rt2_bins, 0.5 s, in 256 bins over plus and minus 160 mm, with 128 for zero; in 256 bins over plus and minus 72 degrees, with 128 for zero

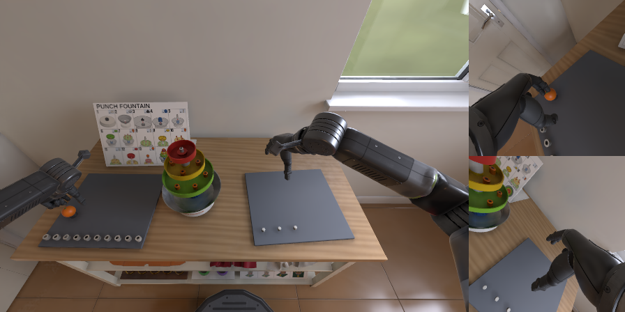R 475 -138 1012, 0 0 -100, 94 35 0, 96, tips 15 -11 123, 23 105 124, 6 105 126, -10 40 66, -21 39 60. L 428 581 855, 0 0 -100, -14 -99 0, 53, tips 15 -13 124, 24 -81 125, 6 -81 126, -10 -40 66, -21 -40 59. Base. Head 0 46. Camera 74 1 1462, 69 0 -72, 0 -100 0

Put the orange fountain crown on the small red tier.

0 128 128 128 128 128 128 0 128 128 128 128 128 128 128 128 128 128 128 128 128 128 128 122 164 119 128 128 152 115 128 128 128 128 128 128 128 128 128 128 128 128 128 128 128 128 128 128 128 128
